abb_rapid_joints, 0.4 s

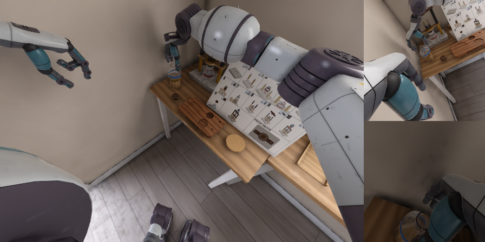R joints 115 2 -85 69 71 -57 20, 821 304 159, -1 1 -100, 64 77 0, 79, tips 21 8 153, 30 108 155, 6 108 155. L joints -6 62 69 136 92 -88 3, 420 479 293, 0 0 -100, -94 35 0, 22, tips 21 -29 154, 22 -87 155, 9 -55 93. Torso joints 378. Base. Camera 220 25 555, 52 19 -83, 35 -94 0
T_ROB_R: MoveAbsJ [114.6,1.9,-84.6,69.3,70.6,-57.2,20.3], vmax, fine, tool0;
T_ROB_R: g_MoveTo 79.4;
T_ROB_R: Set_thumb [21.3,8.0,153.2];
T_ROB_R: Set_index [30.1,107.9,154.8];
T_ROB_R: Set_middle [5.6,107.6,154.5];
T_ROB_L: MoveAbsJ [-5.7,62.0,69.3,135.8,92.1,-88.5,2.6], vmax, fine, tool0;
T_ROB_L: g_MoveTo 21.6;
T_ROB_L: Set_thumb [21.3,-28.8,153.6];
T_ROB_L: Set_index [22.2,-87.0,155.0];
T_ROB_L: Set_middle [9.0,-54.6,93.0];
Set_torso [378.0];
Set_base [0.0,0.0,0.0];

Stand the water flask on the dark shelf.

T_ROB_R: MoveAbsJ [113.3,1.9,-84.9,68.9,69.5,-56.2,20.1], vmax, fine, tool0;
T_ROB_R: g_MoveTo 57.2;
T_ROB_R: Set_thumb [21.8,18.2,153.2];
T_ROB_R: Set_index [30.0,97.6,154.8];
T_ROB_R: Set_middle [5.6,99.1,154.6];
T_ROB_L: g_MoveTo 21.2;
T_ROB_L: Set_thumb [21.9,-29.0,153.6];
T_ROB_L: Set_index [22.9,-86.5,155.0];
T_ROB_L: Set_middle [9.0,-54.7,93.2];
Set_base [0.0,-0.1,0.0];
